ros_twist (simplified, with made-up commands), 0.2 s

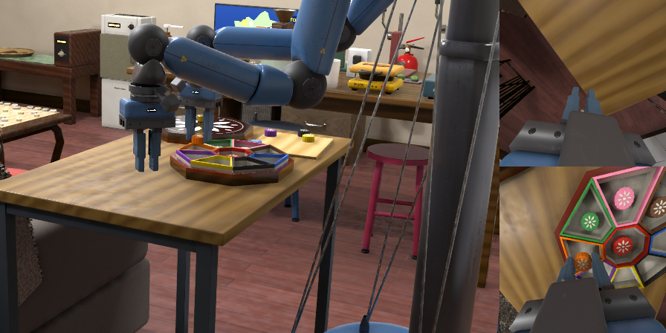R 458 188 70, 0 0 -100, -96 -28 0, 33. L 280 540 100, 0 0 -100, -47 -88 0, 16. Base. Camera -706 1531 480, 58 -77 -26, -79 -61 5

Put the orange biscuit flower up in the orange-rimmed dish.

right_twist: {linear: {x: -0.002, y: -0.003, z: -0.030}, angular: {x: 0.00, y: 0.00, z: 0.00}}
right_gripper: {position: 0.032}
left_twist: {linear: {x: 0.000, y: 0.000, z: 0.000}, angular: {x: 0.00, y: 0.00, z: 0.00}}
left_gripper: {position: 0.016}
cmd_vel: {linear: {x: 0.000, y: 0.000}, angular: {z: 0.00}}
